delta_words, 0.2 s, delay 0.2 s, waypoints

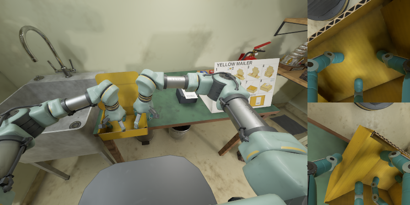R -68 465 360, -19 98 -2, -96 -19 -18, 75, tips 0 -42 147, 45 26 147, -36 22 147. L -188 505 348, -1 100 1, -99 -1 -15, 66, tips 0 45 146, 33 -19 144, -34 -20 145. Base. Head -9 43. Camera 521, 0 69 72, 100 0 0

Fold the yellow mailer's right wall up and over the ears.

R right 2 down 10 near 2 cw 2 tipright 3 close 64t500527492i467481491m530482489 L down 13 near 1 cw 1 open 10t500501501i506497502m494496502 B500500500 E499500
